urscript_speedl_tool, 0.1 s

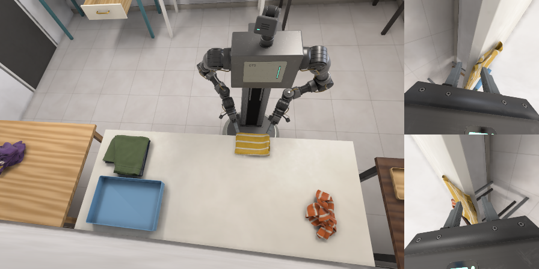R 74 1464 708, 27 47 -84, 7 86 50, 44. L 284 1464 684, -48 47 -74, -7 -86 -50, 43. Base. Camera 2270, -11 90 43, 99 12 0

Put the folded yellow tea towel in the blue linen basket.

speedl(in_tool([-0.001, -0.008, 0.018, 0.00, 0.00, 0.00]), a=5) # right
rq_move(153) # right
speedl(in_tool([0.002, 0.007, 0.016, 0.00, 0.00, 0.00]), a=5) # left
rq_move(154) # left
set_base([0.000, 0.000, 0.00])
